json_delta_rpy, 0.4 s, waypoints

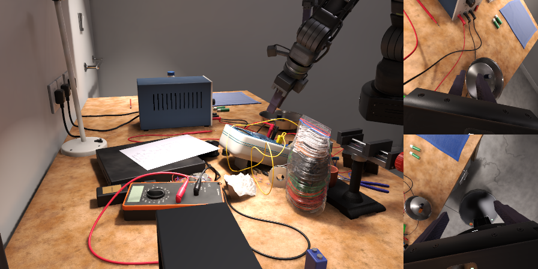R 390 36 296, 0 0 -100, 0 -100 0, 110. L 369 424 93, 46 -35 -81, -16 -94 32, 27. Camera 32 1357 335, 52 -79 -33, -84 -54 0

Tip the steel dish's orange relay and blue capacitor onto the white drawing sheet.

{"right": {"position": {"x": 0.0, "y": 0.1, "z": 0.0}, "rotation": {"roll": 0.1, "pitch": 0.0, "yaw": 0.0}}, "left": {"position": {"x": 14.0, "y": -15.5, "z": -60.0}}}
